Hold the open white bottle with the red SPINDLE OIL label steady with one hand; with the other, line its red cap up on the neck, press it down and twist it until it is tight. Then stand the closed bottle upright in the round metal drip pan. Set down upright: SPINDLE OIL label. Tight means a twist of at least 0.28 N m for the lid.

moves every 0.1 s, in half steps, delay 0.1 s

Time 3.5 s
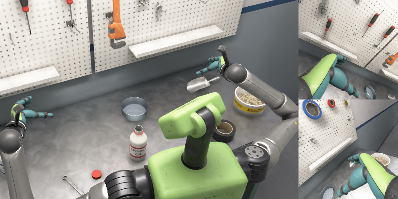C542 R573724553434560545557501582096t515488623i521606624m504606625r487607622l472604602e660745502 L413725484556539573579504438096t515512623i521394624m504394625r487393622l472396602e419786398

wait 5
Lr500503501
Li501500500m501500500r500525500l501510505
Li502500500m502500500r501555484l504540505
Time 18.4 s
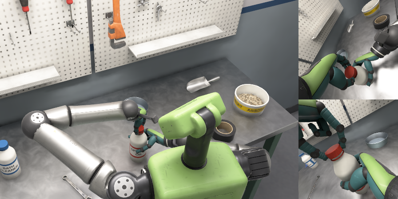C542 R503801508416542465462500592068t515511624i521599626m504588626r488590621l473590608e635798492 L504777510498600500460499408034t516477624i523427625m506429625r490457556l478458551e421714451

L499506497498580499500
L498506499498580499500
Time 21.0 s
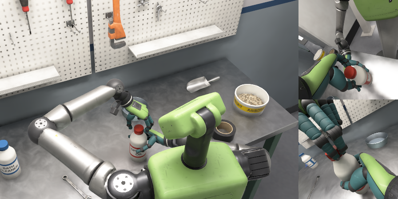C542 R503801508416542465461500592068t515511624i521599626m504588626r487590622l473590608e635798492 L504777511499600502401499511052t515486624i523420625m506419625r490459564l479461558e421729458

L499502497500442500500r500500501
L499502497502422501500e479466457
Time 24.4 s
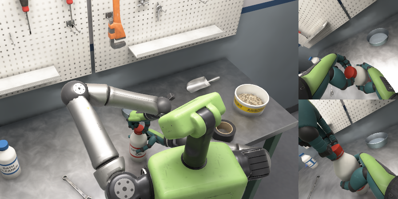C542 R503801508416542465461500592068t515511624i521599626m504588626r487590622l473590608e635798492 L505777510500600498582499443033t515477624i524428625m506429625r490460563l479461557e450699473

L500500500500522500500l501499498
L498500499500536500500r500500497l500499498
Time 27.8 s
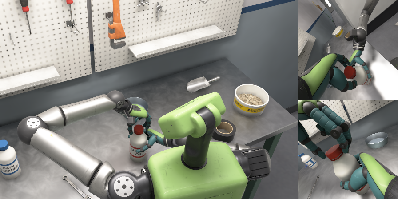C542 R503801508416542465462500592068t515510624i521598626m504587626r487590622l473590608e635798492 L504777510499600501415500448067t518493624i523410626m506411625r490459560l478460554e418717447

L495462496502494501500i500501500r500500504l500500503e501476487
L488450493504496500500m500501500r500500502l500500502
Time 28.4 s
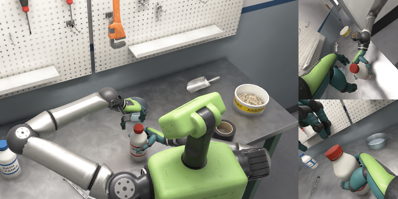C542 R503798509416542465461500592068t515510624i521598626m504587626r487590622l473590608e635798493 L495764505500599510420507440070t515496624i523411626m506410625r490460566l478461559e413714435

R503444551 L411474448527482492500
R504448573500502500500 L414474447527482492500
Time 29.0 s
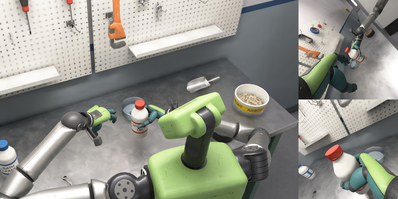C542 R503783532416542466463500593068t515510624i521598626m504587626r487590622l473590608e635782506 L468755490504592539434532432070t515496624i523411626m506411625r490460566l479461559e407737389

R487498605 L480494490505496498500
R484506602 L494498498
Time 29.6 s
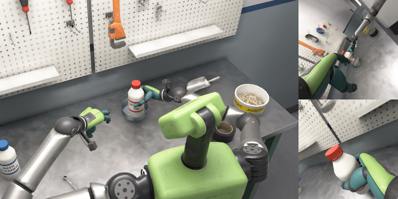C542 R498784566415542469465500594068t515510624i521598626m504587626r487590622l473590608e623770517 L465754488504591542436535431070t515496624i523411626m506411625r490460566l479461559e410743381

R491510570
R492506546
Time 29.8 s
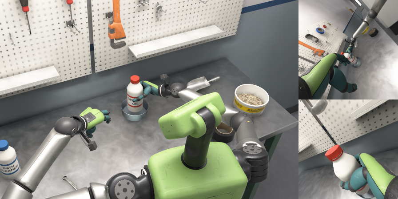C542 R497785577415542469466500594068t515510624i521598626m504587626r487590622l473590608e614772518 L465754488504591542436535431070t515496624i523411626m506411625r490460566l479461559e410743381

R495502522
hold
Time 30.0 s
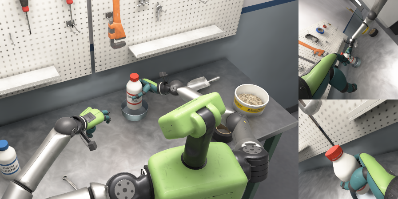C542 R496786580415542469466500594068t515510624i521598626m504587626r487590622l473590608e612772518 L465754488504591542436535431070t515496624i523411626m506411625r490460566l479461559e409743381

hold
hold
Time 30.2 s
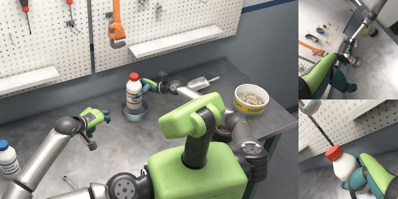C542 R496786580415542470467500594068t515510624i521598626m504587626r487590622l473590608e611772518 L465754488504591542436535431070t515496624i523411626m506411625r490460566l479461559e410743381

R499512502500502500500
R501526503
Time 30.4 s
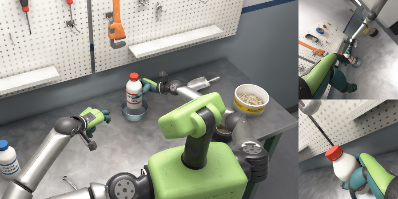C542 R496786580414542470467500594068t515510624i521598626m504587626r487590622l473590608e611772518 L465754488504591542436535431070t515496624i523411626m506411625r490460566l479461559e409743381

R500542500
R499550502e489522491
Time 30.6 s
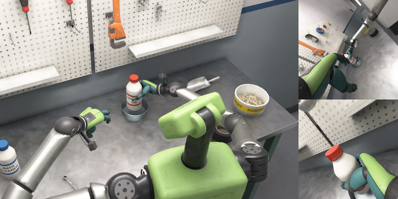C542 R496790580414542470467500595068t515510624i521598626m504587626r487590622l473590608e610774518 L465754488504591542436535431070t515496624i523411626m506411625r490460566l479461559e409743381

R499544502
R500534500t504542490i499487502r501493501l500501500
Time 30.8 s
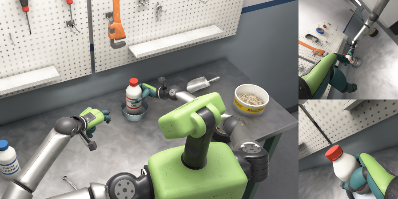C542 R496796581414542470467500595068t515510624i521598626m504587626r487590622l473590608e609776516 L465754488504591542436535431070t515496624i523411626m506411625r490460566l479461559e409743381

R500520500
R500512500
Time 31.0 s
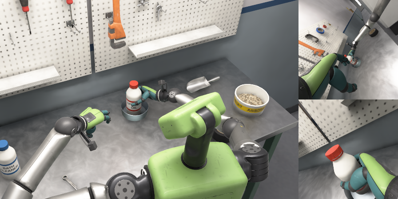C542 R496799581414542470467500595067t515511624i520597627m504588626r487590622l472591608e608779515 L465754488504591542436535431070t515496624i523411626m506411625r490460566l479461559e409743381

Rr501494500l500499501
hold
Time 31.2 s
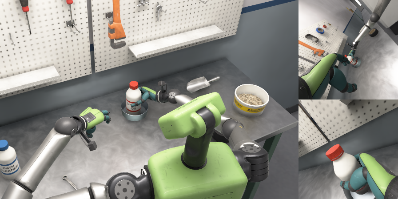C542 R496799581414542470467500595066t516511624i520596627m504588626r487590622l472591608e608779515 L465754488504591542436535431070t515496624i523411626m506411625r490460566l479461559e409743381

hold
R500502500t501522497i500495501m500492499r500497500
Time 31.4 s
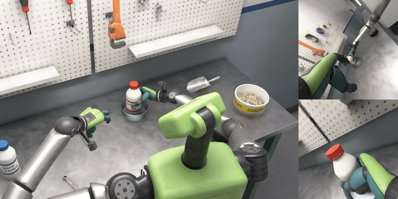C542 R496799581414542470467500595066t516511624i520596627m504588626r488590622l472591609e608780515 L465754488504591542436535431070t515496624i523411626m506411625r490460566l479461559e409743381

Rt499500500i500499500m500499500r500500501l500501500
Rt500499500i500501500m500501500r500501500l500502499
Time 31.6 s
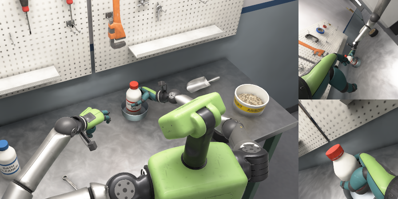C542 R496800581414542470467500595067t516511624i520597626m504588626r488591622l472590609e608780515 L465754488504591542436535431070t515496624i523411626m506411625r490460566l479461559e409743381

Rt500499500i500502500m500501500r500502500l500503499
Rt500499500i500502500m500502500r500502500
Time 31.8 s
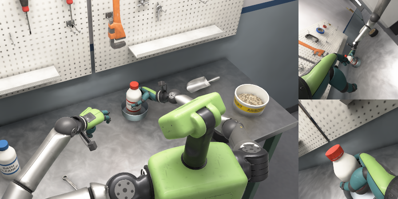C542 R496800581414542470467500595071t515508624i520598626m504589626r488591623l473590609e608780515 L465754488504591542436535431070t515496624i523411626m506411625r490460566l479461559e409743381

Rt500499500i500501500m500503500r500503500l500505498
Rt500491500i500503500m500508500r500509500l500507497
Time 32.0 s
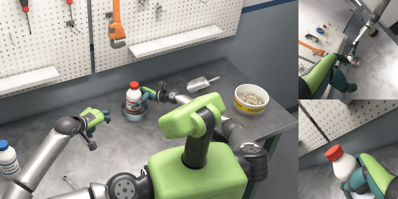C542 R496800581414542470467500595074t515506624i520601626m504590626r487593623l472593608e608779515 L465754488504591542436535431070t515496624i523411626m506411625r490460566l479461559e409743381

Rt500482499i501504499m500513500r500510499l500508496
Rt500478496i501505498m500514499r500510499l500508496
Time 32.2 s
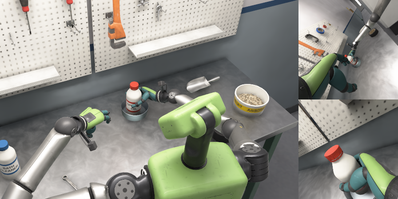C542 R496800581414542470467500595082t515502624i520602625m504595626r487598623l473596606e608779515 L465754488504591542436535431070t515496624i523411626m506411625r490460566l479461559e409743381

Rt500488498i501505498r500506499l499507496
Rt500498499
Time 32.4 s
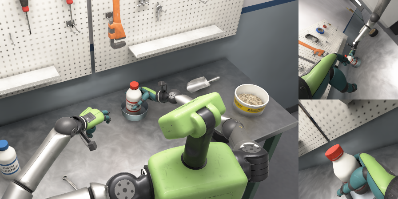C542 R496800581414542470467500595096t515486622i521605624m504604626r487604622l473600605e608779515 L465754488504591542436535431070t515496624i523411626m506411625r490460566l479461559e409743381

Rt500503501i500501500
Ri500499501r500501500
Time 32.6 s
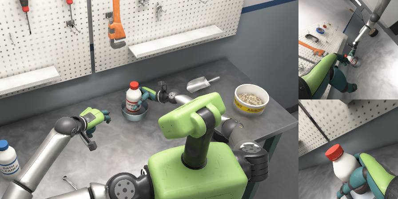C542 R496800581414542470467500595096t515486622i521607623m504606625r487606622l473601604e608779515 L465754488504591542436535431070t515496624i523411626m506411625r490460566l479461559e409743381

hold
hold
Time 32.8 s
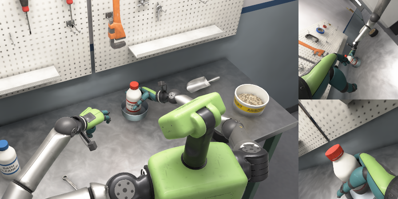C542 R496800581414542470467500595096t515487623i521607624m504606625r487607622l473601604e608779515 L465754488504591542436535431070t515496624i523411626m506411625r490460566l479461559e409743381

hold
hold
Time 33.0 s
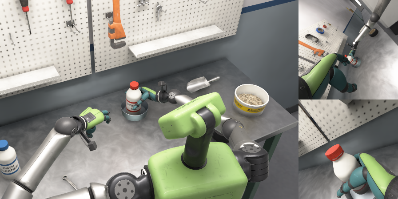C542 R496800581414542470467500595096t515488623i521606624m504606625r487607622l473601604e608779515 L465754488504591542436535431070t515496624i523411626m506411625r490460566l479461559e409743381

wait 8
R500498500
hold
hold
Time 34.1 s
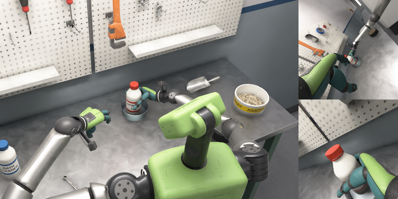C542 R496799581414542470467500595096t515488623i521606624m504606625r487607622l472602604e608779515 L465754488504591542436535431070t515496624i523411626m506411625r490460566l479461559e409743381

R504498502
R510494502
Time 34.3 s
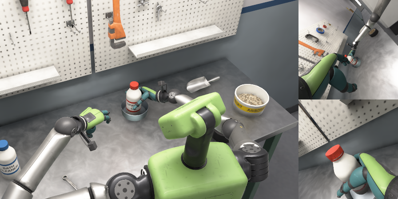C542 R496799581414542470467500595096t515488623i521606624m504606625r487607622l472602603e608779515 L465754488504591542436535431070t515496624i523411626m506411625r490460566l479461559e409743381

R519488506
R530484510
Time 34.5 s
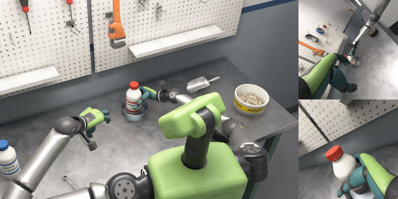C542 R497799581414542470467500595096t515488623i521606624m504606625r487607622l472602603e609779515 L465754488504591542436535431070t515496624i523411626m506411625r490460566l479461559e409743381

R540480514501500498500
R548476515503502493500
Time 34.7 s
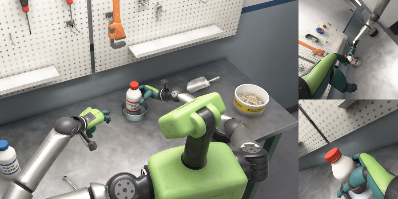C542 R500797582414542470467500595096t515488623i521606624m504606625r487607622l472602603e611779515 L465754488504591542436535431070t515496624i523411626m506411625r490460566l479461559e409743381

R553472518504506484500
R559472520505510478500e552438515
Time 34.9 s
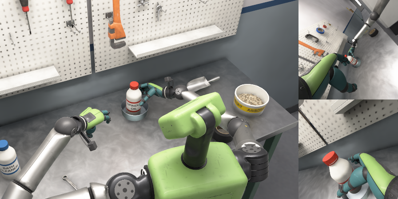C542 R505795584415545472468500595096t515488623i521606624m504606625r487607622l472602603e615776516 L465754488504591542436535431070t515496624i523411626m506411625r490460566l479461559e410743381

R562470522507512473500
R565468521507514468500
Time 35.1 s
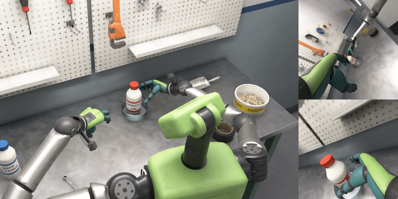C542 R512792586418552476472501596096t515488623i521606624m504606625r487607622l472602603e621770517 L465754488504591542436535431070t515496624i523411626m506411625r490460566l479461559e410743381

R563470520507514468500
R559472520506514470500
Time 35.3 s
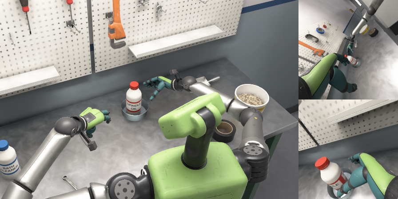C542 R519789589423562482477501597096t515488623i521606624m504606625r487607622l472603603e626762518 L465754488504591542436535431070t515496624i523411626m506411625r490460566l479461559e410743381

R549478518506512474500
R534484512505506483500
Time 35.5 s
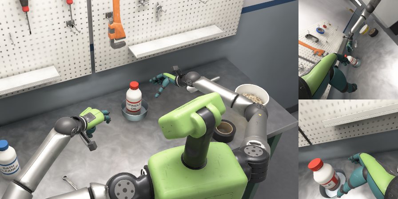C542 R527786591431572489484501599096t515488623i521606624m504606625r487607622l472603603e630755519 L465754488504591542436535431070t515496624i523411626m506411625r490460566l479461559e409743381

R519492506503504488500
hold
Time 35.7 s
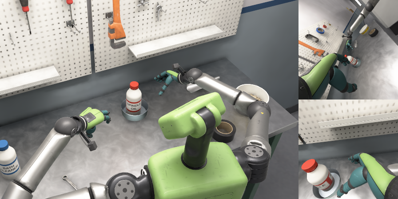C542 R530785593435575491486500599096t515487623i521606624m504606625r487607622l472603603e631754519 L465754488504591542436535431070t515496624i523411626m506411625r490460566l479461559e409743381

R500498500
hold
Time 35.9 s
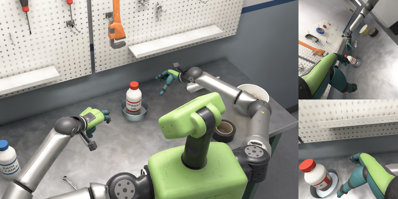C542 R531784593436577492487500599096t515487623i521606624m504606625r487607622l472603603e631753519 L465754488504591542436535431070t515496624i523411626m506411625r490460566l479461559e409743381

hold
hold
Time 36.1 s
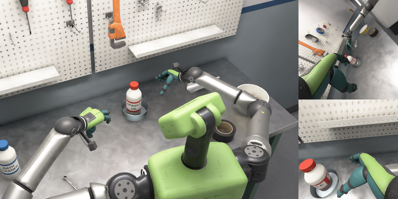C542 R531784593436577492487500599096t515487623i521606624m504606625r487607622l472603603e631753519 L465754488504591542436535431070t515496624i523411626m506411625r490460566l479461559e409743381

hold
hold
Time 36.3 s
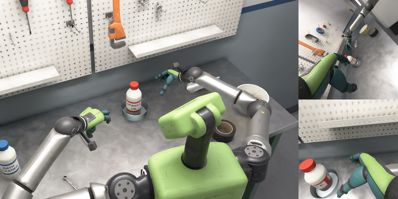C542 R531784593436577492487500599096t515488623i521606624m504606625r487607622l472603603e631753519 L465754488504591542436535431070t515496624i523411626m506411625r490460566l479461559e409743381

hold
hold
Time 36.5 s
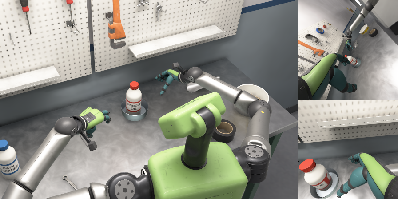C542 R531784593436577492487500599096t515488623i521606624m504606625r487607622l472603603e631753519 L465754488504591542436535431070t515496624i523411626m506411625r490460566l479461559e409743381

hold
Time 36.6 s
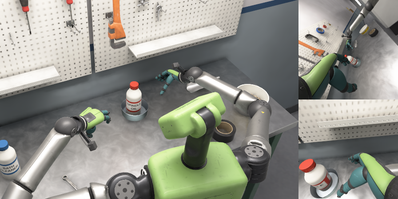C542 R531784593436577492487500599096t515488623i521606624m504606625r487607622l472603603e631753519 L465754488504591542436535431070t515496624i523411626m506411625r490460566l479461559e409743381

hold
hold
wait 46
done
